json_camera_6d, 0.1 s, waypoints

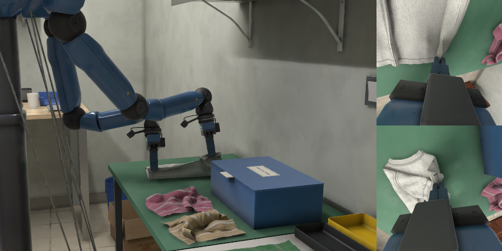R 92 109 1859, 17 99 2, 7 0 -100, 5. L -132 163 1836, 6 98 -17, 16 -18 -97, 4. Base. Camera 1334, 0 -98 -18
{"right": {"position": [0.092, 0.109, 1.859], "rotation": [0.984, -0.167, 0.067, 0.068, 0.004, -0.998], "gripper": 0.005}, "left": {"position": [-0.132, 0.163, 1.836], "rotation": [0.986, -0.027, 0.163, 0.156, -0.177, -0.972], "gripper": 0.004}, "base": [0.000, 0.000, 0.000]}

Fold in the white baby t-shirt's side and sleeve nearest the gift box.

{"right": {"position": [0.085, 0.105, 1.891], "rotation": [0.951, -0.228, 0.209, 0.200, -0.065, -0.978], "gripper": 0.007}, "left": {"position": [-0.135, 0.162, 1.849], "rotation": [0.986, -0.024, 0.163, 0.150, -0.279, -0.948], "gripper": 0.004}, "base": [0.000, 0.001, 0.000]}
